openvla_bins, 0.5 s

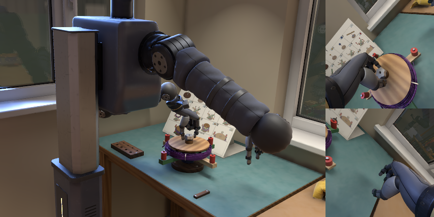R 326 178 1286, -4 96 28, 67 -19 72, 31, tips 16 15 124, 16 78 126, 6 44 74, -10 40 66, -21 39 59. L 110 113 1486, -4 96 29, -87 11 -49, 25, tips 15 -19 124, 15 -74 125, 7 -44 74, -10 -40 66, -22 -39 60. Base. Camera 658, 4 -96 -28

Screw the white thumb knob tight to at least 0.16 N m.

128 128 128 128 128 128 82 128 128 128 128 128 128 128 128 128 128 128 128 128 128 128 128 128 128 128 128 128 42 128 121 127 128 134 127 128 128 128 128 128 128 128 128 128 128 128 128
